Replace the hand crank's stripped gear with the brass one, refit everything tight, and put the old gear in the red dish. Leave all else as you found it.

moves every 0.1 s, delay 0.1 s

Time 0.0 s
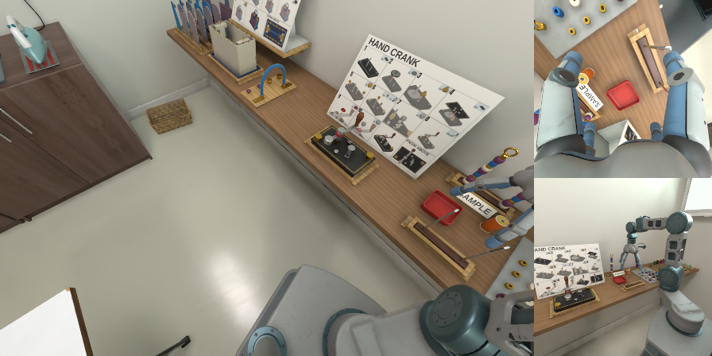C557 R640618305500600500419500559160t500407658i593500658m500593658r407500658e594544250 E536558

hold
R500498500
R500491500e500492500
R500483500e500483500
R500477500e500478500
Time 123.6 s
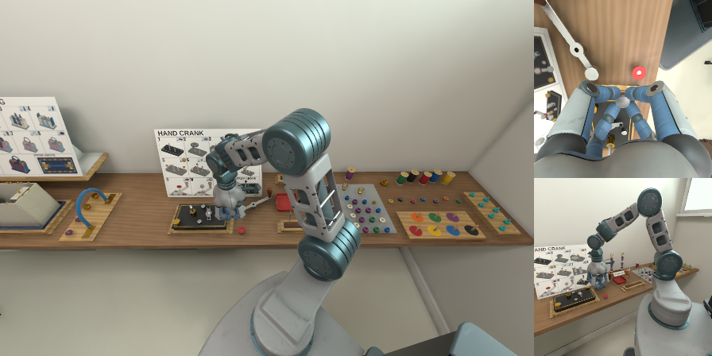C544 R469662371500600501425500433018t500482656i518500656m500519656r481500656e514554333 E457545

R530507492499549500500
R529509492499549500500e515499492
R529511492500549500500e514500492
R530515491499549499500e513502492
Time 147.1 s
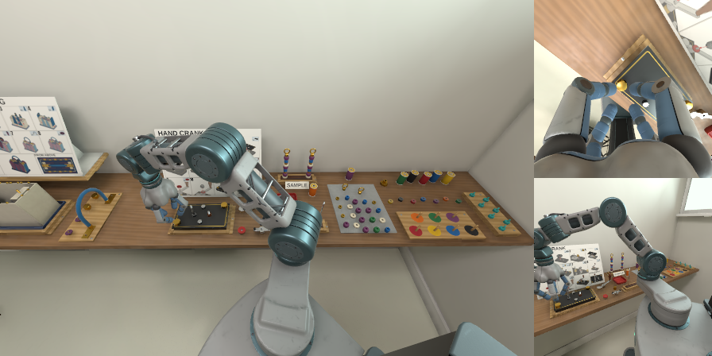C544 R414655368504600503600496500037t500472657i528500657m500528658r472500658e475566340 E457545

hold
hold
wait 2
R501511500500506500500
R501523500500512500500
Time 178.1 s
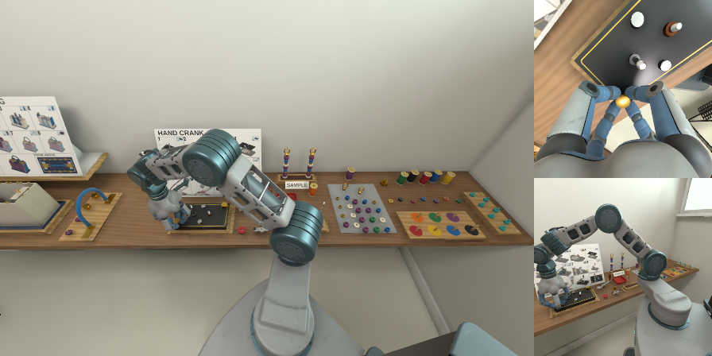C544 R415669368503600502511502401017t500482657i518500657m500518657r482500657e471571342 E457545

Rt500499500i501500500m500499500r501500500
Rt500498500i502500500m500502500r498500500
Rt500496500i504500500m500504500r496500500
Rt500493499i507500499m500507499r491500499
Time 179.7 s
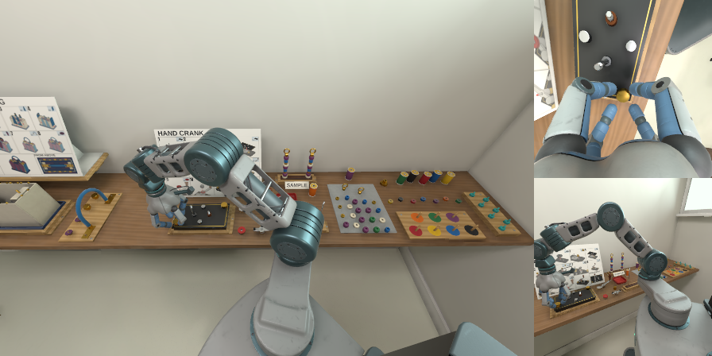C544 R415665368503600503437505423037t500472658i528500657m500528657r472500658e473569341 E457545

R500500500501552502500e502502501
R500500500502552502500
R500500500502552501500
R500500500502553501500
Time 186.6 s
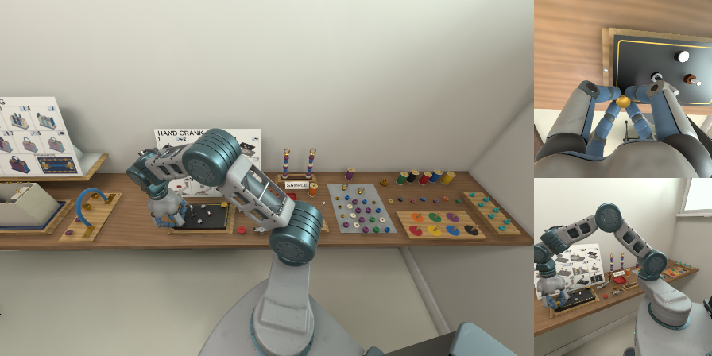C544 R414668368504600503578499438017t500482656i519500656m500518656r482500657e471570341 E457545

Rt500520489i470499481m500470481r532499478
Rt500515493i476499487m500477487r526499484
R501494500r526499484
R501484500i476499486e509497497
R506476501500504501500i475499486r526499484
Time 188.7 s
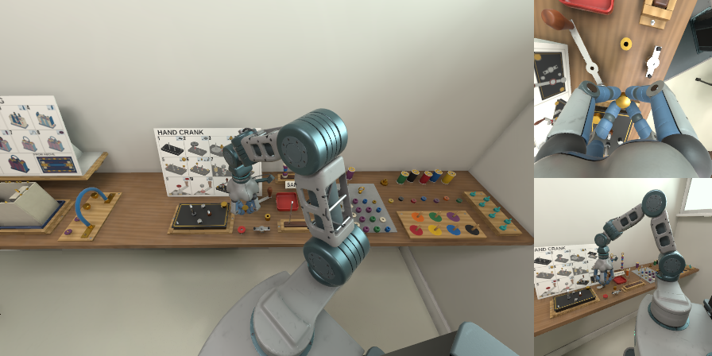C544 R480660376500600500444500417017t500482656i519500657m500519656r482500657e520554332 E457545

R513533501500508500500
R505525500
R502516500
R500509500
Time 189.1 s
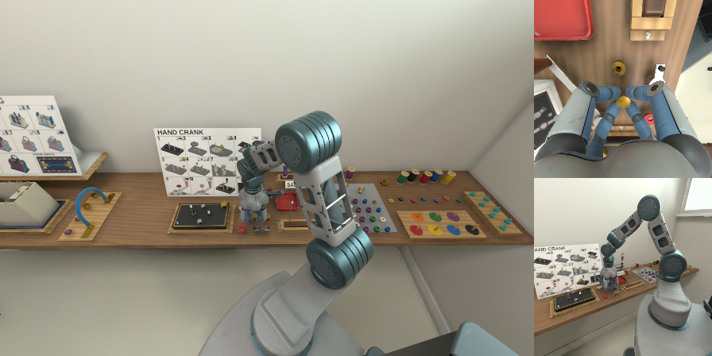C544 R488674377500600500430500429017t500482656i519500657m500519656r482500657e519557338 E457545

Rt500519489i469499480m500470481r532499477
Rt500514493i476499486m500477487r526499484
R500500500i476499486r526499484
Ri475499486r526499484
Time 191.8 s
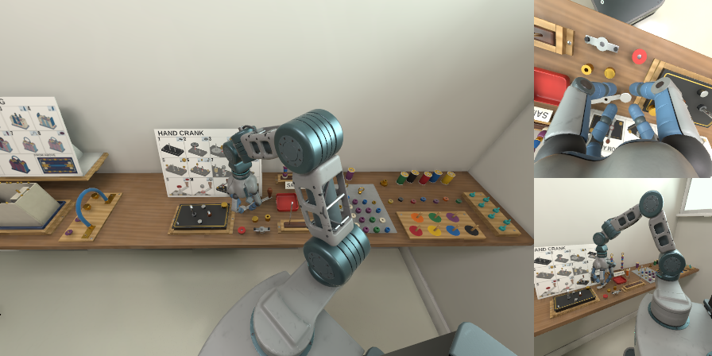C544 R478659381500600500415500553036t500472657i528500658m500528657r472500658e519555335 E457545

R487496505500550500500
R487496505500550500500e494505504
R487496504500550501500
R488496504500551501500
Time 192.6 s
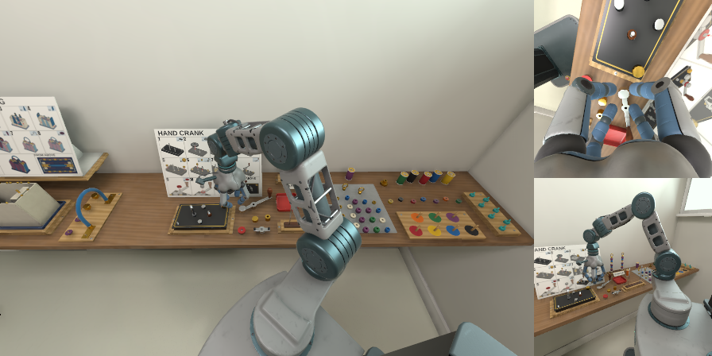C544 R467656385500600500546500589036t500472657i528500658m500528657r472500658e512557339 E457545

R487498505500550500500e493503504
R487498505500550500500e492505505
R487499505500551500500e492504505
R487499504501550500500e491503504
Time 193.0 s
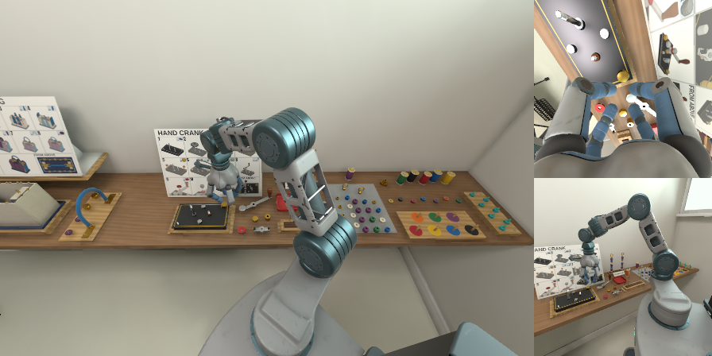C544 R462655387500600500594500534036t500472657i528500658m500528657r472500658e508558341 E457545

R488500504500548500500
R489499504500542500500
R494500502500526500500
R498500501
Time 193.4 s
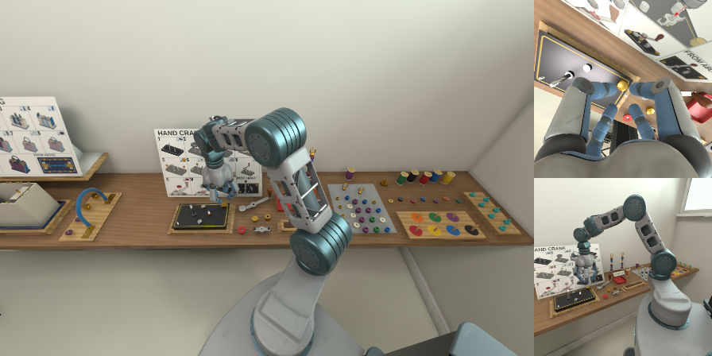C544 R457655388500600499595500469036t500472657i528500658m500528657r472500658e504559343 E457545

hold
hold
hold
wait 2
R500511499500507500500
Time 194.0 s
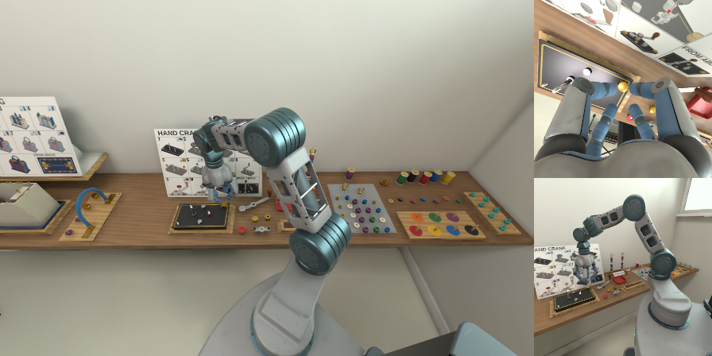C544 R457655389500600500594500466036t500472657i528500658m500528657r472500658e504559344 E457545

R500523499500514500500
R500529499500512500500
R501526500501506500500
R501520500
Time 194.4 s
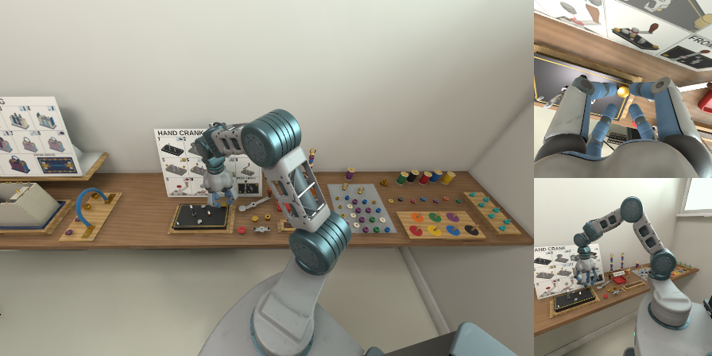C544 R457661388500600499589500455036t500472657i528500658m500528657r472500658e502561346 E457545

R500514500
R500507500
R500502500
R500500500
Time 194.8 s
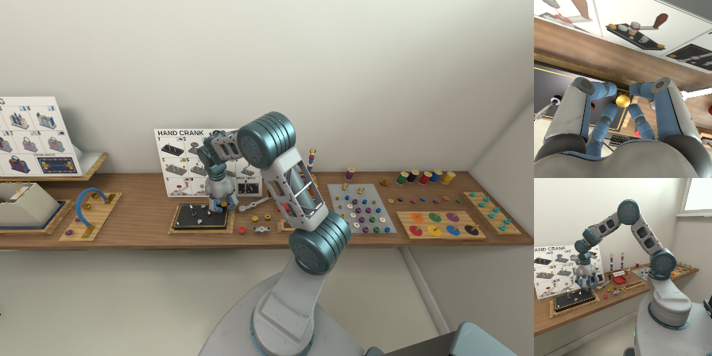C544 R457669388500600500588500452036t500472657i528500658m500528657r472500658e500563347 E457545

hold
Rt500505500i495500500m500495500r506500500
hold
Rt500505500i494500500m500495500r506500500
Rt500505500i494500500m500495500r506500500
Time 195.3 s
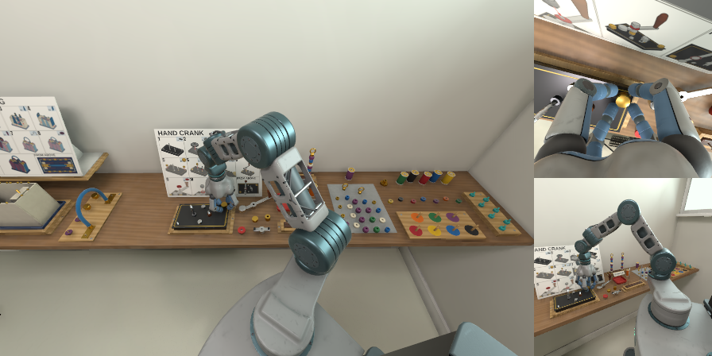C544 R457670388500600500588500452029t500476658i525500658m500524657r476500658e500563347 E457545

Rt500505500i494500500m500495500r506500500
Rt500505500i494500500m500495500r501500499
Rt500506497i490500495m500491496r511500495
Rt500517490i473500483m500474484r529500483
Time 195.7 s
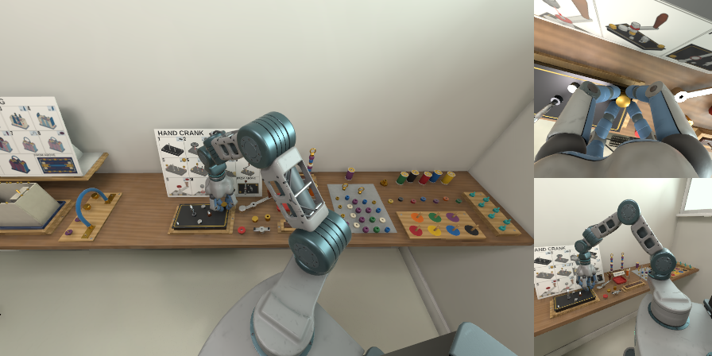C544 R457669388500600500588500452021t500480658i520500659m500521658r479500659e500563347 E457545

Rt500522486i467500477m500467477r536500476
Rt500521487m500468479r534500477
R500499500500497500500t500520488
R500499500500479500500
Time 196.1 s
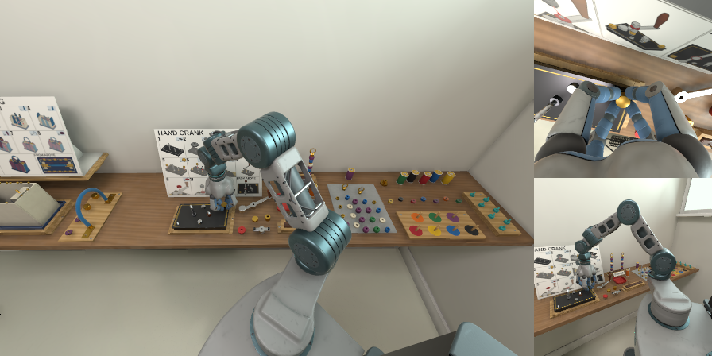C544 R457670388500600500588500453017t500482656i518500657m500519657r481500657e500563347 E457545

R500499500500460500500m500469479r533500478e502502499
R500499500500450500500t500521487i467500477m500467477r535500476
R500499500500448500500t500524484i463500472m500463473r539500471
R500499500500448500500t500527482i460500468m500460469r542500467
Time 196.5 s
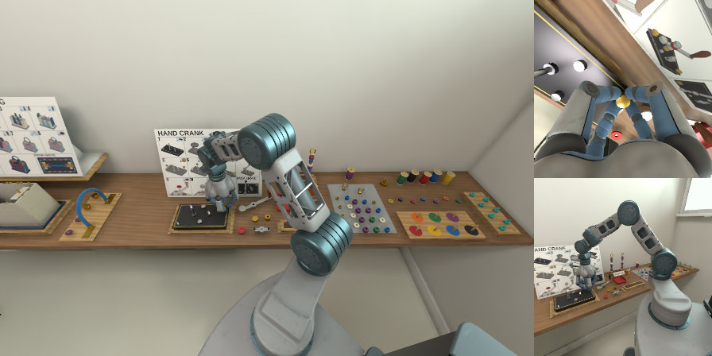C544 R457670388500600500600500500017t500482656i518500657m500519657r482500657e500564347 E457545

R500499500500448500500t500528482i458500466m500458467r544500465e503503498
R500499500500448500500
R500499500500448501500
R500499500499448501500
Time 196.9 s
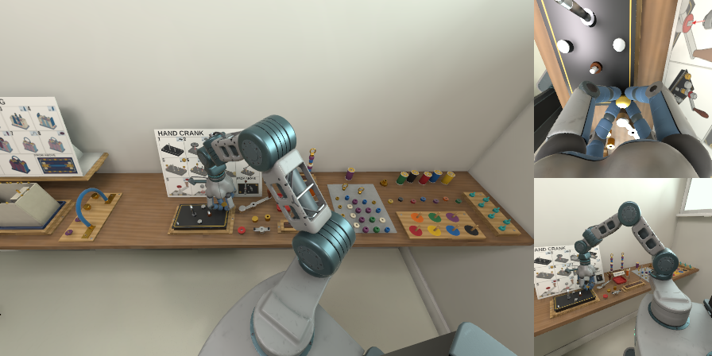C544 R457670388501600500572499570017t500482656i518500657m500518657r482500657e500565347 E457545

R500499500499448500500
R500499501500449500500
R500499501500449500500
R500499501500448500500e502503499
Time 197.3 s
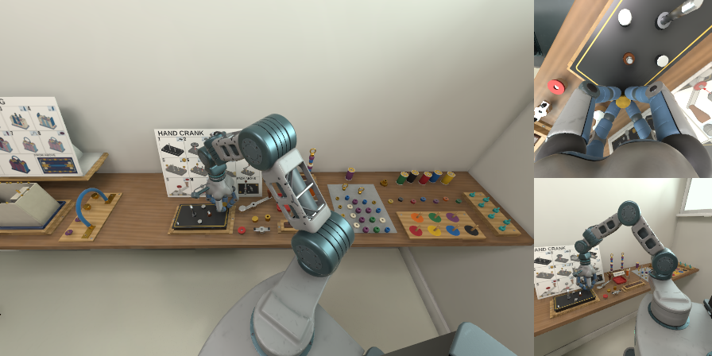C544 R457670388500600500503500600017t500482656i518500657m500518657r482500657e500564347 E457545

R500499501500448500500
R500499501500448500500
R500499501500448500500
R500498501500448500500
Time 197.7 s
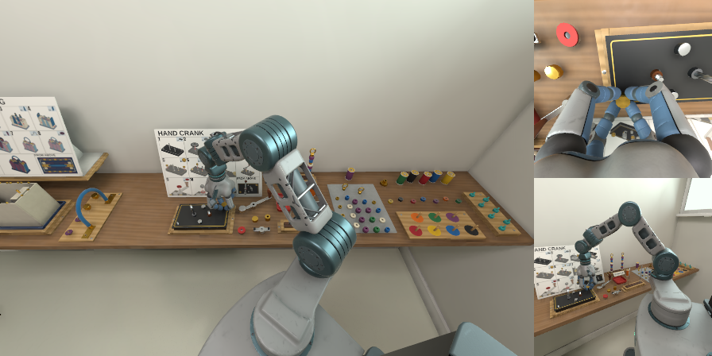C544 R457670388500600500426500567017t500482656i518500657m500518657r482500657e501565347 E457545

R500499501500448500500
R500499501500449500500e501502500
R499499501500449500500
R499499500500448499500
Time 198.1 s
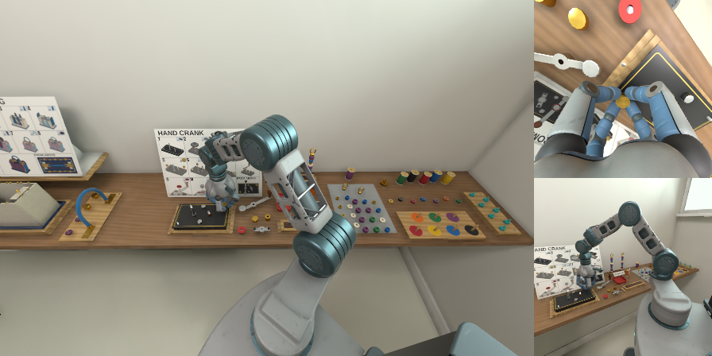C544 R457670388499600500400499497017t500482656i518500657m500518657r482500657e501564347 E457545

R499499500500448499500
R499499500500448500500e500502500
R500499500500448500500
R500499500501448500500
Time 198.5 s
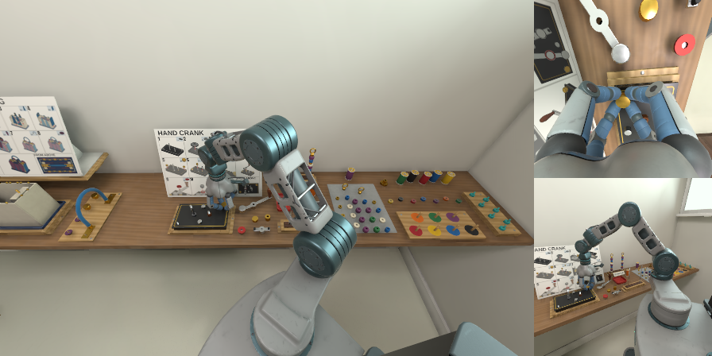C544 R457670388500600499424500435017t500482656i518500657m500518657r482500657e501565347 E457545

R499499500501452500500
R500499500500469500500
hold
Rt500527483m499458466
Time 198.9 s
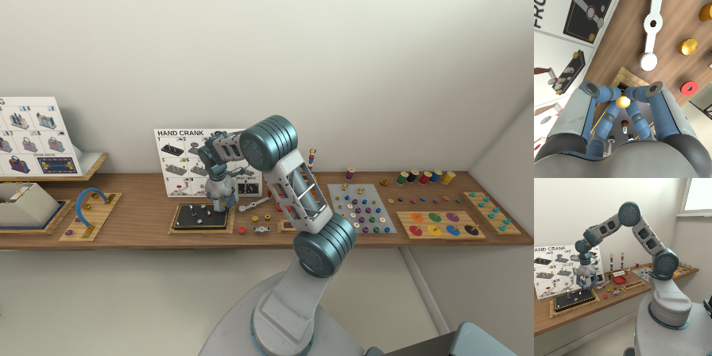C544 R457670388500600500478500402017t500482656i518500657m500518657r482500657e501565347 E457545

Rt500522487i464500473m499464473r538500472
Rt500515492i474500484m499474484r527500483
Rt500505497i491500495m500491495r510500495
Rt500499500i501500500m500501500r499500500
Rt500497500i503500500m500503500r497500500
Rt500496500i504500500m500504500r496500500
Rt500492500i508500499m500507499r492500499
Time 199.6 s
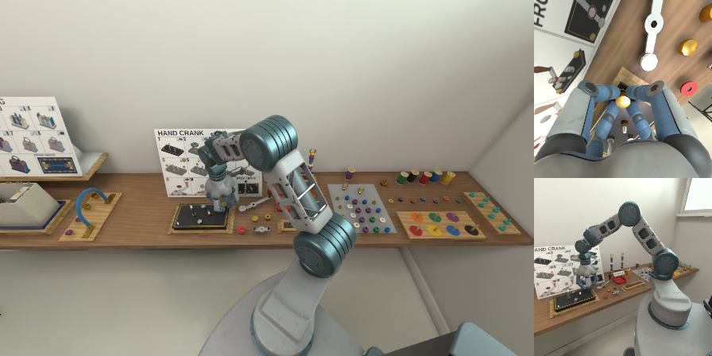C544 R457670388500600500480500402022t500480657i520500658m500521657r479500658e501565347 E457545

Rt500494501i507500500m500506500
Rr496500500
R500500500500503500500
R500500500500521500500e502504499
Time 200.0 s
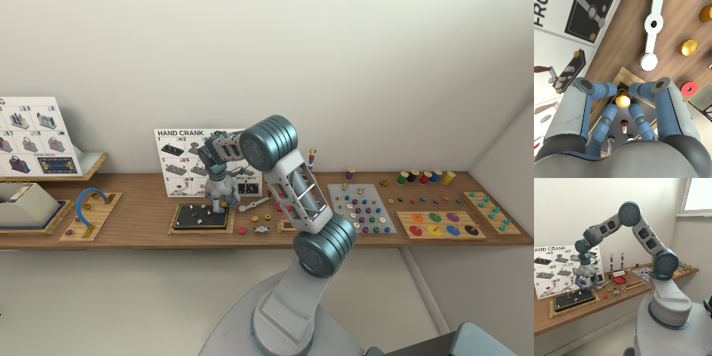C544 R457669388500600500480500402035t500473657i528500657m500527657r472500657e501565347 E457545

R500500500500541500500
R500500500500551500500
R499501500500552500500
R500500500500552500500
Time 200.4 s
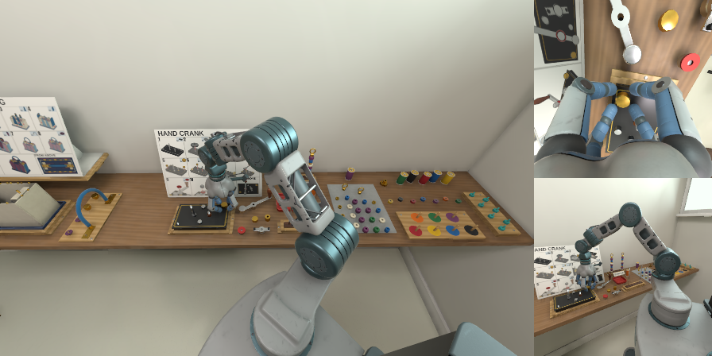C544 R457670388500600500435500424036t500472657i528500657m500528657r472500657e501566347 E457545

R501500500500553500500
R500500500500553500500
R500500500500552500500e500502500
R500500500500552500500
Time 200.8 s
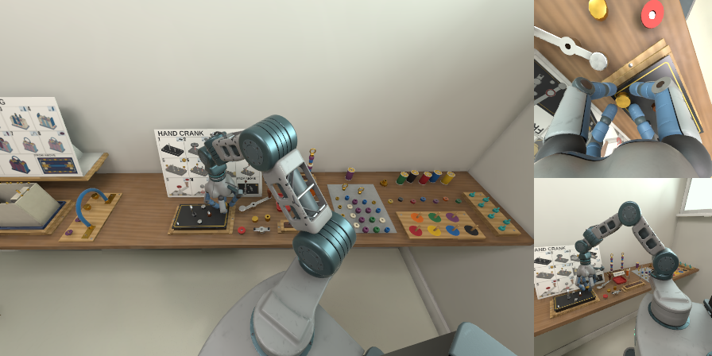C544 R457670388500600500400500492036t500472657i528500657m500528657r472500657e500565347 E457545

R501500500500552500500
R499500501500552500500
R500500500500552500500
R501500500500552501500e502501500
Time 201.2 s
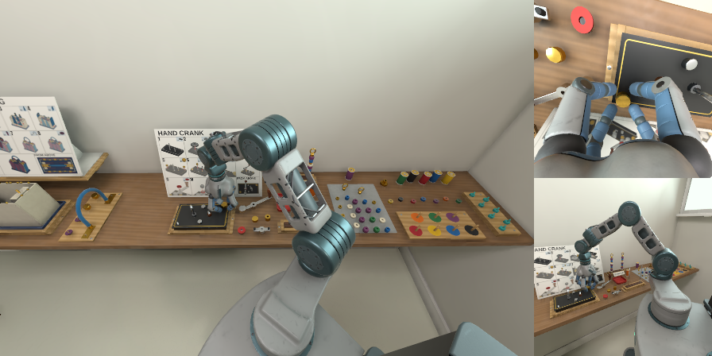C544 R457670388500600500423500564036t500472657i528500657m500528657r472500657e500564347 E457545

R500500500500552501500
R500499500500552500500
R499500500500553500500
R500500500500553500500e500500500
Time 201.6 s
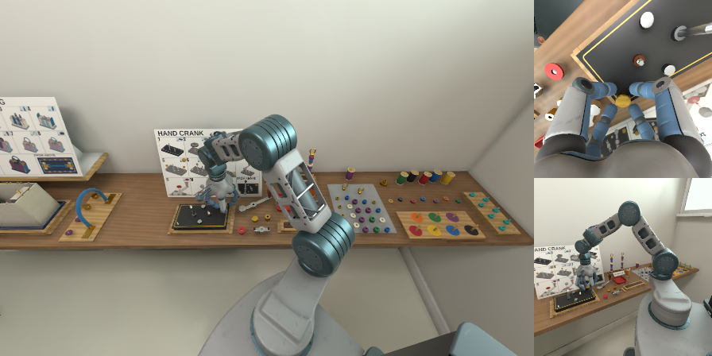C544 R457670388500600500490500599036t500472657i528500657m500528657r472500657e500564347 E457545

R500500500500552501500
R500499500500552501500
R500500500500552500500e502501499
R501500500500552500500
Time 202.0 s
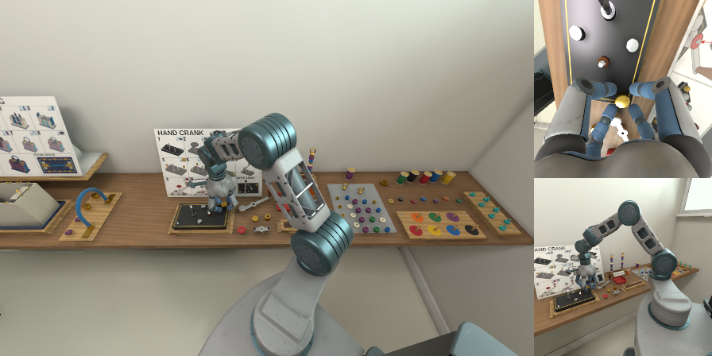C544 R457669388500600500563500578036t500472657i528500657m500528657r472500657e500564347 E457545

R501500500500552500500
R499500500500552500500
R499500500500553500500
R500500500500553500500
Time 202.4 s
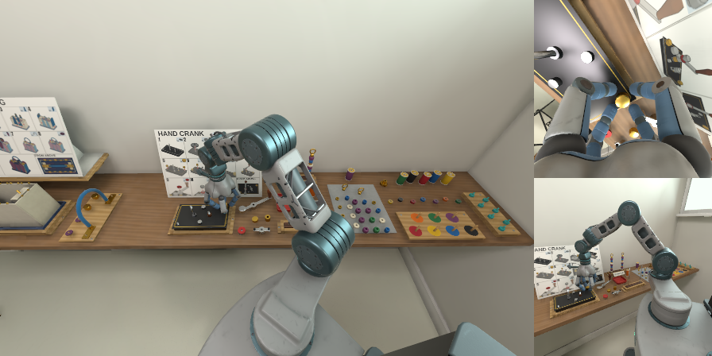C544 R457670388500600500599500511036t500472657i528500657m500528657r472500657e500565347 E457545

R500500500500548500500e501501499
R500500500500530500500
R501499499500511500500
R500499500500502500500
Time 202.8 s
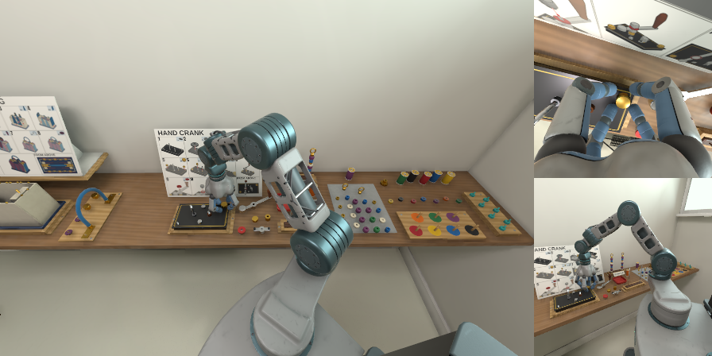C544 R457669388500600500586500449036t500472657i528500657m500528657r472500657e500564347 E457545

hold
Rt500505500i495500500m500496500r505500500
hold
Rt500505500i495500500m500496500r505500500
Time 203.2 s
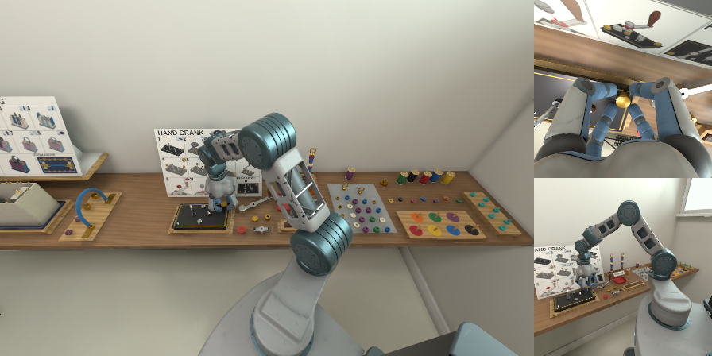C544 R457669388500600500585500447032t500475658i526500657m500526657r474500658e500564347 E457545

Rt500505500i495500500m500496500r505500500
Rt500505500i495500500m500496500r505500500
Rt500505500i495500500m500496500r505500500
Rt500504498i494500497m500495498r507500497
Rt500513493i481500490m500481490r520500489
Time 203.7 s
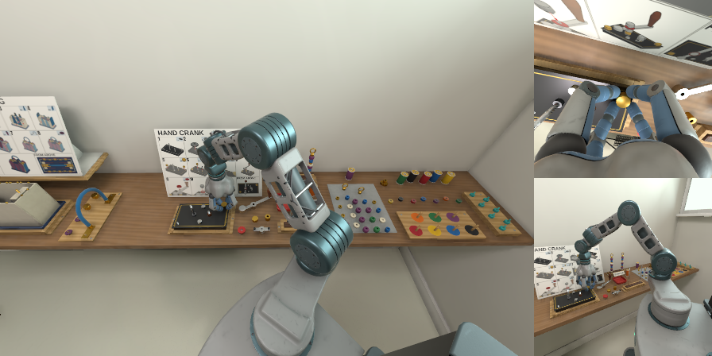C544 R457669388500600500585500448022t500480658i521500658m500522658r479500658e500564347 E457545

Rt500521487i469500480m500469480r532500479
Rt500524485i466500477m500466477r535500476
R501500500500496500500t500522486
R501499499500478500500
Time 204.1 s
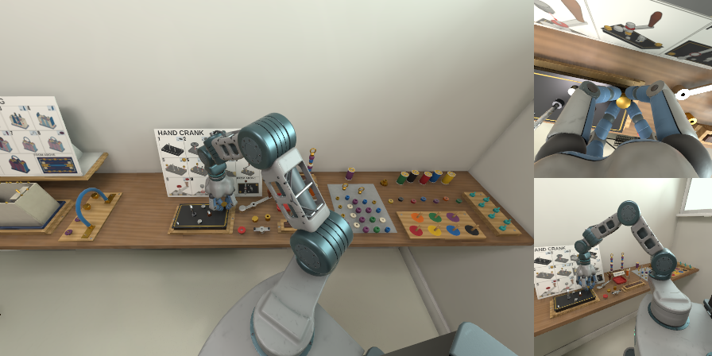C544 R457670388500600500585500448019t500482656i519500657m500520657r481500657e500564347 E457545

R501499499500459500500t500521487
R501499500500450500500
R501499500500447500500
R501499500500447500500
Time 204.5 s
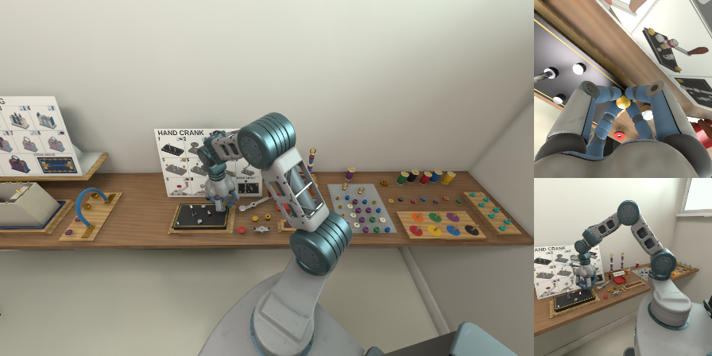C544 R457670388500600500600500494018t500483656i519500656m500520656r481500657e500564347 E457545

R501499500500447500500e502502499
R501499500500447500500
R501499501500447500500
R501499501500447500500
